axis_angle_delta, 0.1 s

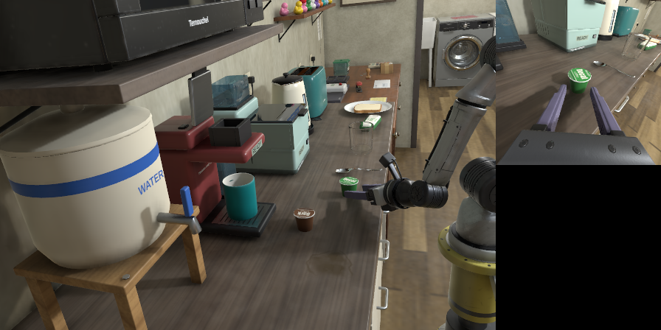R 274 -115 26, 66 -66 -35, -71 -70 0, 47. Camera 168 843 525, 36 -85 -39, -93 -34 -11

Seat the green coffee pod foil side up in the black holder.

position: 0.8 -0.8 -1.1; rotation: -0.71 -0.70 0.00 3.0
